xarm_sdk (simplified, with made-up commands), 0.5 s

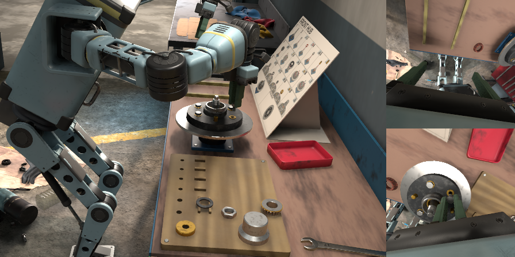R 521 -244 138, 0 0 -100, 60 -80 0, 16. L 419 226 209, -24 -27 -93, 5 -96 27, 110. Base. Camera 346 -1474 654, 4 89 -45, 100 -1 7
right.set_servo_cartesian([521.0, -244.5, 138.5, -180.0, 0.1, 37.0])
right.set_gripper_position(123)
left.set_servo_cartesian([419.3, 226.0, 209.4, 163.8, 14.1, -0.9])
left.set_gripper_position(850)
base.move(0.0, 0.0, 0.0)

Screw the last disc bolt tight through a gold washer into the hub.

right.set_servo_cartesian([519.2, -244.9, 121.5, -180.0, 0.1, 36.9])
right.set_gripper_position(1)
base.move(0.0, -0.1, 0.0)
